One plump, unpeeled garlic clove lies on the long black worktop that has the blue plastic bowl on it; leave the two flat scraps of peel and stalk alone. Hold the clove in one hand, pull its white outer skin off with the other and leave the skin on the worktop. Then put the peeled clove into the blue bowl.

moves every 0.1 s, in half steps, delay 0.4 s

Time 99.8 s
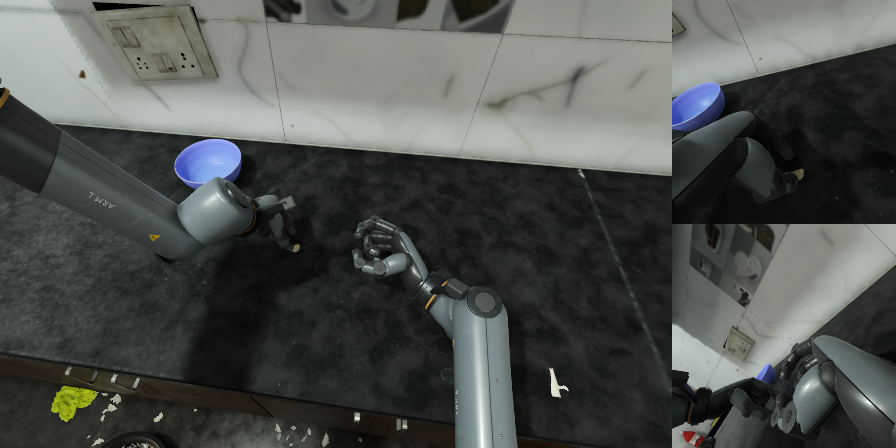C553 R508623333401500513513500599007t517530608i525563609m506544575r487540567e536617214 L476637344533594492519485403009t517471624i525436625m506456575r487460567e412519302

hold
hold
L500500500
L499502502
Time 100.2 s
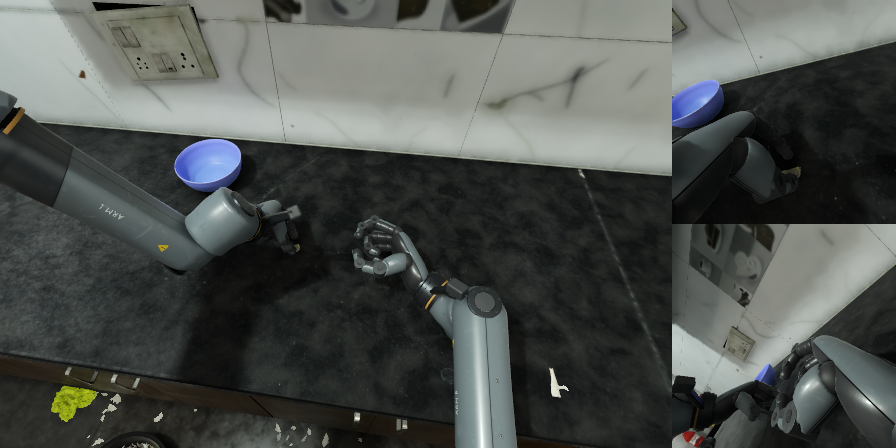C553 R508623333401500513513500599007t517530608i525563609m506544575r487540567e536617214 L476640344532594494520487403009t517471624i525436625m506456575r487460567e410524303

L499506502e486514504
L499508502e484520505
L498508503e486520504
L498508503e489518503
L499508502e489518503
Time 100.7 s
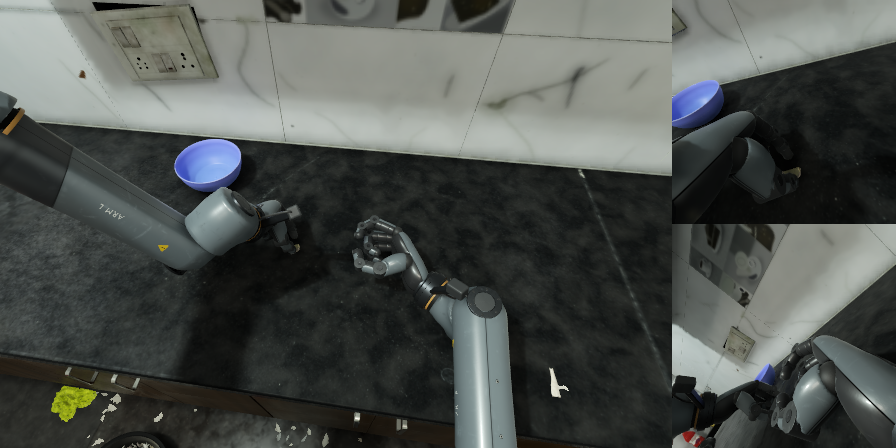C553 R508623333401500513513500599007t517530608i525563609m506544575r487540567e536617214 L476640345532594494520487403009t517471624i525436625m506456575r487460567e410524303

L500508500e487516502
L499508502e487518502
L499508502e487520502
L500500500e503496499
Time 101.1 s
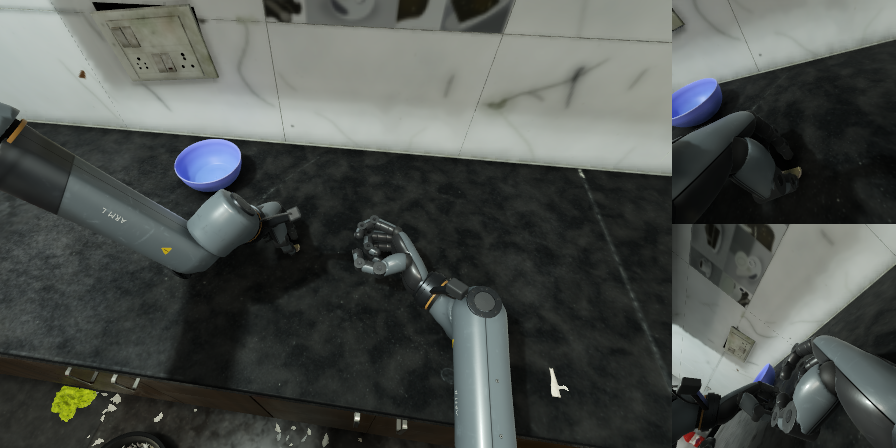C553 R508623333401500513513500599007t517530608i525563609m506544575r487540567e536617214 L476642345532594493520486403009t517471624i525436625m506456575r487460567e407528304

L499498497
Li500498501
L500500500i500499500
hold
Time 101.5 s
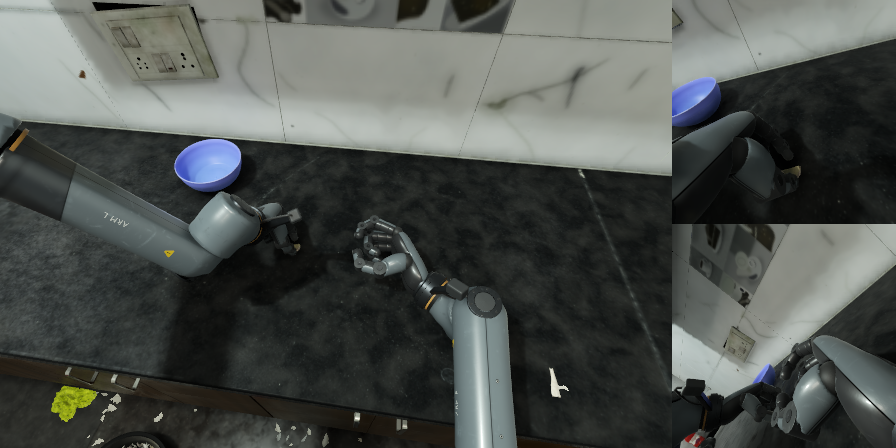C553 R508623333401500513513500599007t517530608i525563609m506544575r487540567e536617214 L476643345533594494520487403008t517471624i525437624m506456575r487460567e404531304

hold
L502500501e493506501
L504498500e495510502
L504498500
